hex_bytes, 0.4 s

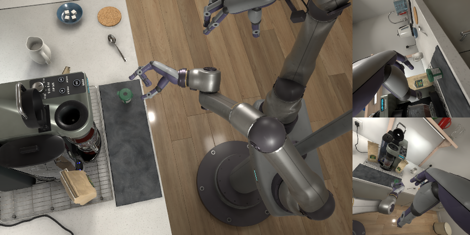R 186 653 484, 0 100 0, -99 0 11, 106, tips 16 -12 136, 28 115 137, 6 116 138, -18 116 134. L -65 991 482, -82 34 -46, 53 15 -83, 40, tips 17 -8 137, 26 -94 138, 6 -36 99, -11 -31 88. Camera 1099, 6 94 35, 100 -7 0

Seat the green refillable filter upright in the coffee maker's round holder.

80080080080080080000080080080080080080080080080080080080089576B860836793847A01800800800800800800800800800800800800
